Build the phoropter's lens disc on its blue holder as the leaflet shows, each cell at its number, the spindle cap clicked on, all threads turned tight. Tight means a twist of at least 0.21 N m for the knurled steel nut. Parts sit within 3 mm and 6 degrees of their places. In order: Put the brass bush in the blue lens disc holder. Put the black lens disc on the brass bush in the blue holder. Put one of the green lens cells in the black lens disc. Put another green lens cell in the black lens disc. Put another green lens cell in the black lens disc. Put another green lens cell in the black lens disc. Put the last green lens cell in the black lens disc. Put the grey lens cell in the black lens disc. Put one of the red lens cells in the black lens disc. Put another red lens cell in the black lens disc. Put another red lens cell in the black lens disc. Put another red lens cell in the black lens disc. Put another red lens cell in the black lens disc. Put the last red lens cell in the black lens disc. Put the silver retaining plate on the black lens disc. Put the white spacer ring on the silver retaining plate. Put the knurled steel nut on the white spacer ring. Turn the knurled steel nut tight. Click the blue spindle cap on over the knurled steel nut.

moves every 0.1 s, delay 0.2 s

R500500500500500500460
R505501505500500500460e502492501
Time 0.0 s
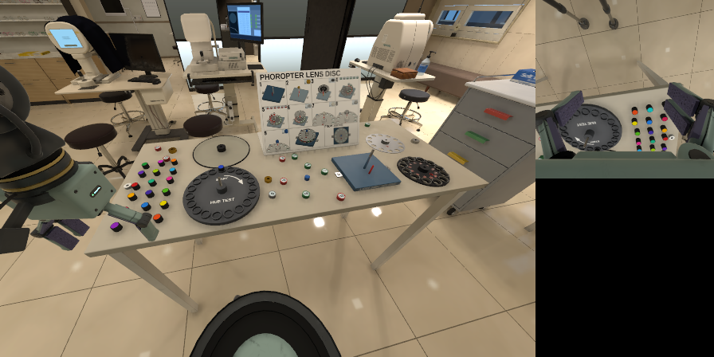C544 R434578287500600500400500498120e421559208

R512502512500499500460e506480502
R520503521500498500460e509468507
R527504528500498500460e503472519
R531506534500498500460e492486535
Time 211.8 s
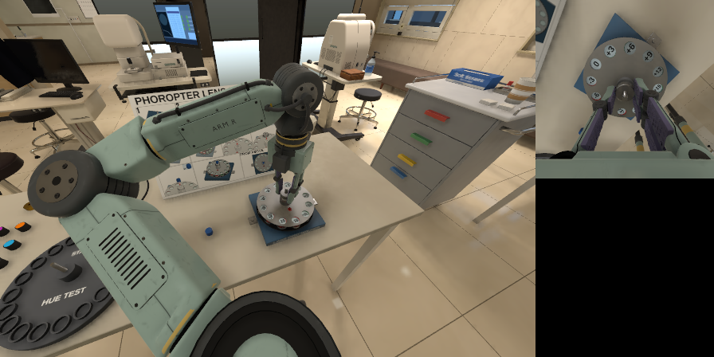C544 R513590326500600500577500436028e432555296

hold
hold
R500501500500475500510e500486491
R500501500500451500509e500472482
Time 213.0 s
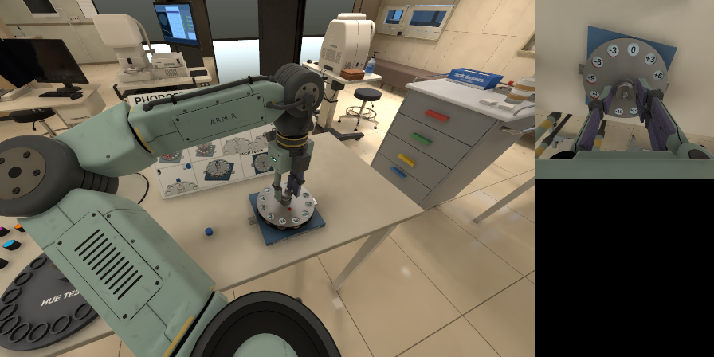C544 R513590326500600500586500552037e432546290

R500500500500440500500e500500500
R500500500500441500500e500499499
R500500500500440500500e500500500
R500500500500441500500e500501501
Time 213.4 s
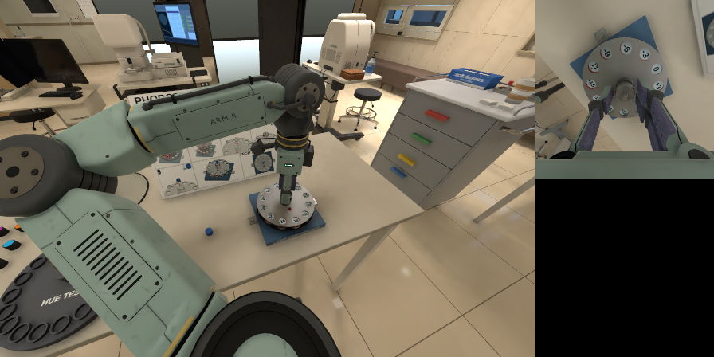C544 R513591326500600500505500600037e432545290

R500500501500440500500e501501502
R501500500500440500500e500502502
R500500500500441500500e501498499
R500500500500441500500e501497498
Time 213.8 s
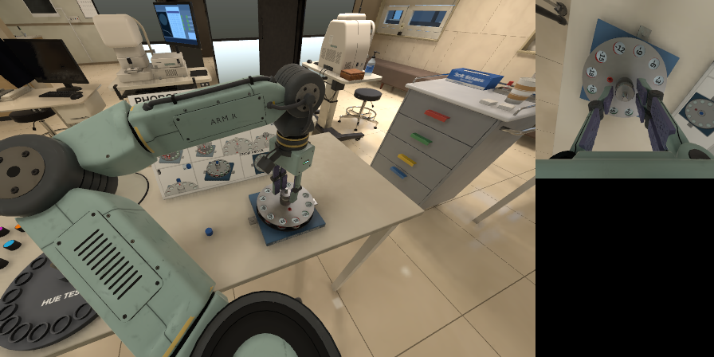C544 R513591326500600500426500567037e432545290

R500500501500440500500e500501501
R500500501500440500500e499505503
R500500500500442500500e500501501
R500500500500442500500e500499499
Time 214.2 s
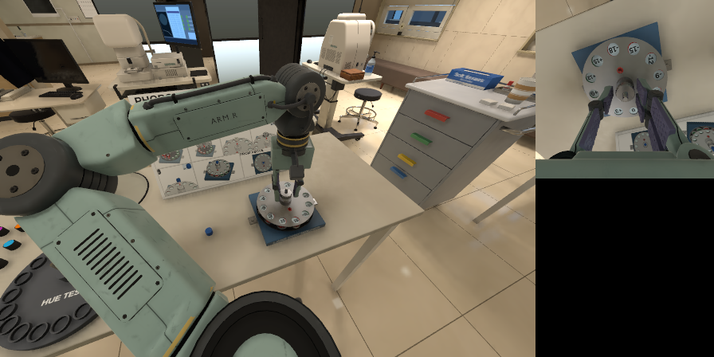C544 R513590326500600500401500485037e432545290

R500500500500441500500e500498499
R500500500500441500500e499500499
R499500500500440500500
R499500500500446500500
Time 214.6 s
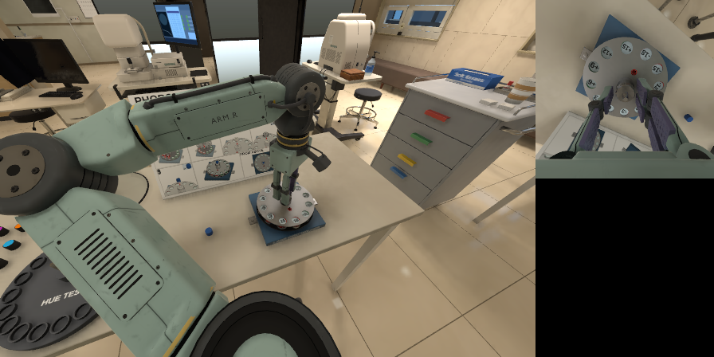C544 R514590326500600500447500415037e432545290

R500500500500465500500
hold
hold
hold
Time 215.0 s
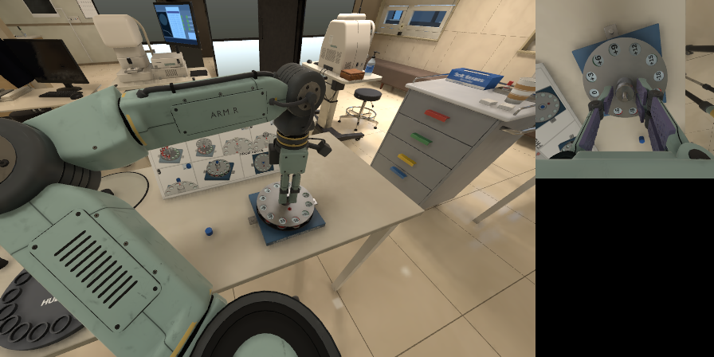C544 R513590326500600500508500400037e434538285

R500499500500524500463
R500500500500548500500
R500501500500559500500
R500501500500558500500
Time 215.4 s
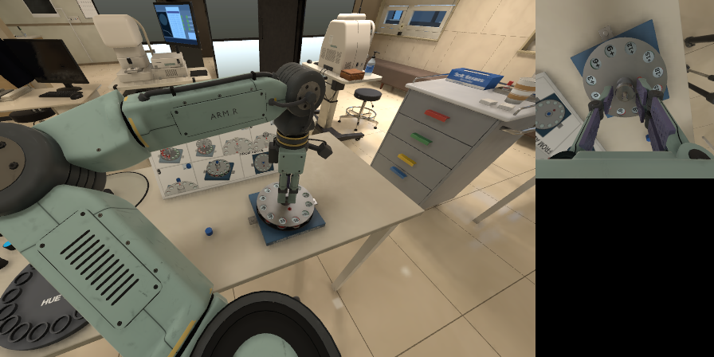C544 R513590326500600500484500401036e433540287

R501500500500560500500e500521515
R501500500500558500500e500503503
R501500500500560500500e500501501
R500500500500558500500e500502501
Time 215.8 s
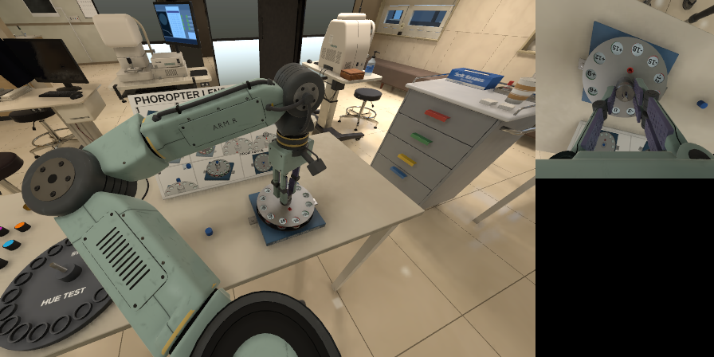C544 R513591326500600500414500449028e432554295

R500500500500559500500e500500500
R500500500500559500500e500497498
R500500500500560500500e500500500
R500500500500560500500e500500500
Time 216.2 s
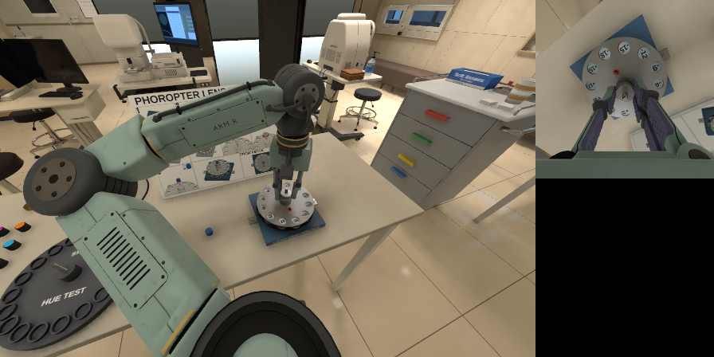C544 R513591326500600500405500531028e432554296

R500500500500560500500e500498499
R500500500500559500500e500498499
R500500500500558500500e500503502
R500500500500560500500e500502501
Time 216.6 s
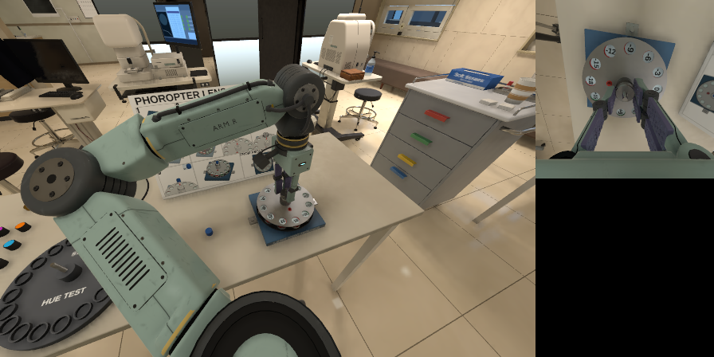C544 R513591326500600500463500593028e432554295

R500500500500559500500e500498498
R500500500500559500500e500498498
R500500500500560500500e500503502
R500500500500559500500e500503502
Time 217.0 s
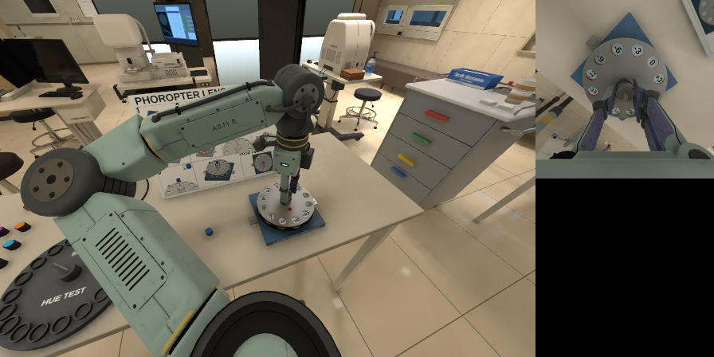C544 R513591326500600500548500588028e432554295

R500500500500558500500e500498499
R500500501500559500500e500497498
R500500501500560500500e500497498
R500500501500559500500e502501502
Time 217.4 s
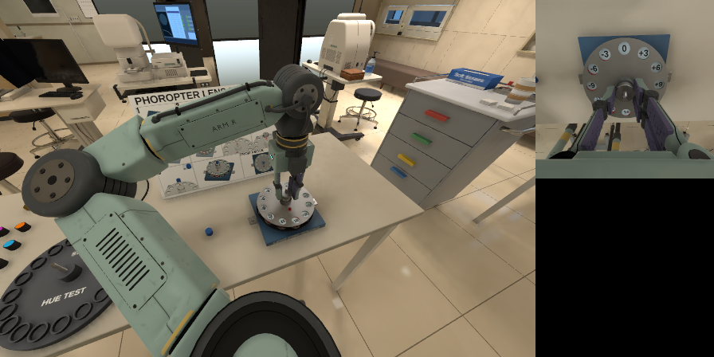C544 R513591326500600500598500521028e432554295

R500500500500548500500e501507505
R500500500500538500500e501501501
R500500500500527500500e500498499
R500500500500517500500
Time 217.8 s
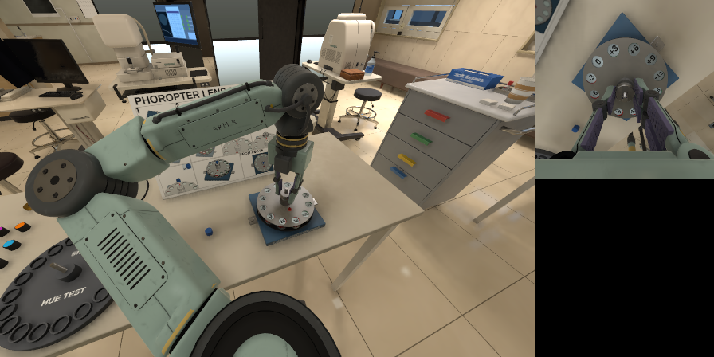C544 R513591326500600500585500447029e432555296

R500500500500509500500
hold
hold
R500500500500509500500
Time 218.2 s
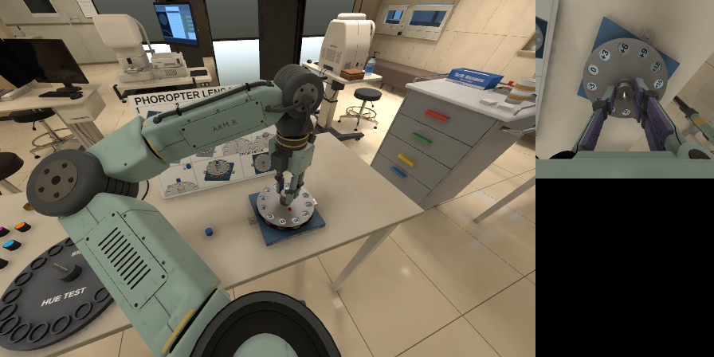C544 R513591326500600500573500432028e432555296

R500500500500516500500e501507505
R500500500500513500500
hold
hold
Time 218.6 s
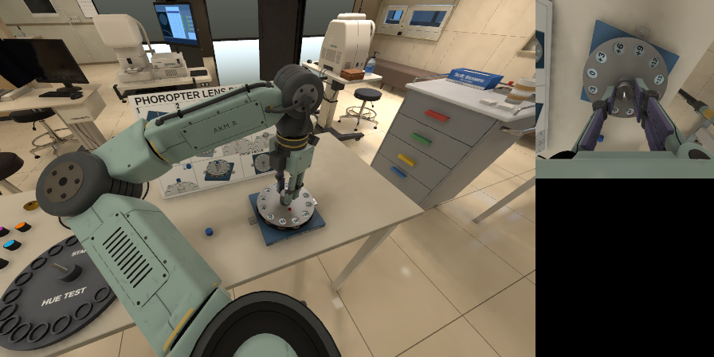C544 R513591326500600500562500422028e432557297

R500500500500501500510
hold
hold
hold
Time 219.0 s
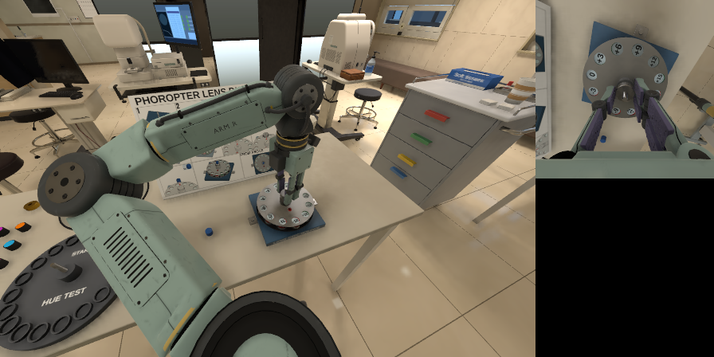C544 R513591326500600500561500421032e432557297

hold
hold
R500489500
R498479499500499500500
R489476496500495500500
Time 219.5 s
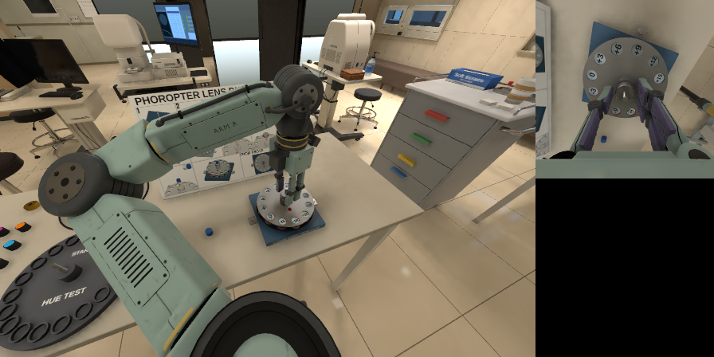C544 R513591326500600500560500420038e432557298

R478480492500490500500e488491478
R465489488500485500500e479496465
R457500485500480500500e473503455
R454508484500477500500e473498442
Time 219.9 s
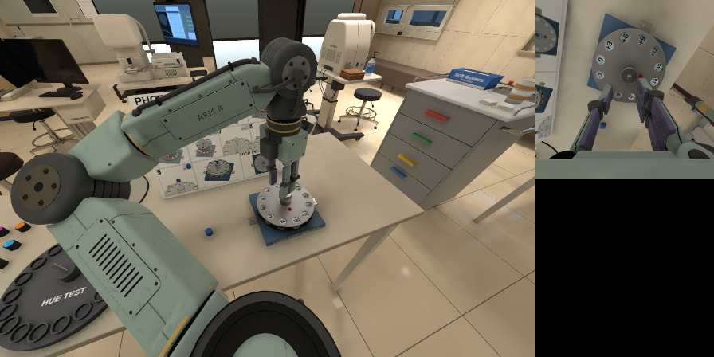C544 R507581324500600500568500427038e430554293

R453511483499475500500e476497437
R454513483499474500500e481505443
R455516485500474500500e486504441
R455518485500474501500e492497437
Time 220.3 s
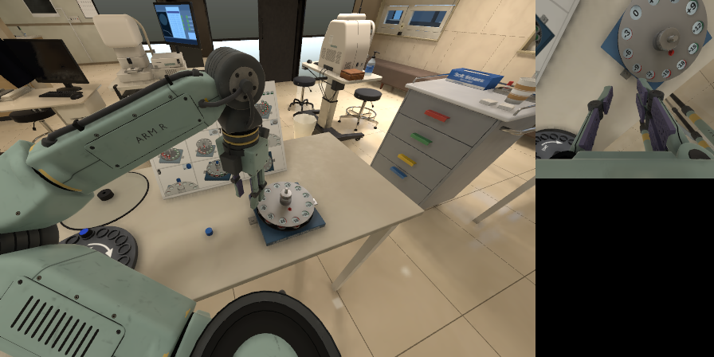C544 R487585317500600500589500454038e419554270

R458519485499475501500e496501445
R465520487499478501500e497508458
R473521491500482500500e498511469
R484517494500487500500
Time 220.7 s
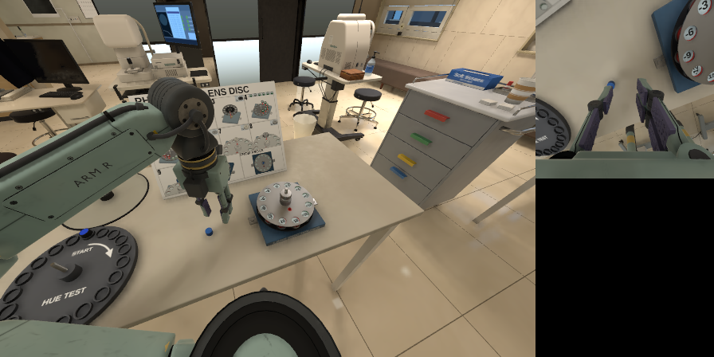C544 R469593311500600500600500491038e414555245

R492513497500491501500
R497509499500495501500
R499506500
R500504500
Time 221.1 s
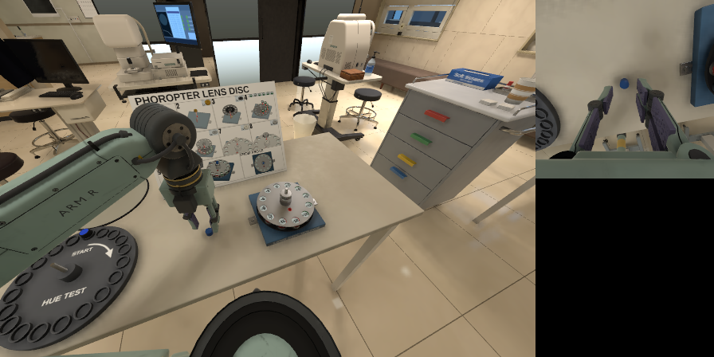C544 R462600308500600500600500509038e414559235

hold
hold
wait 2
R500507501
R500513501
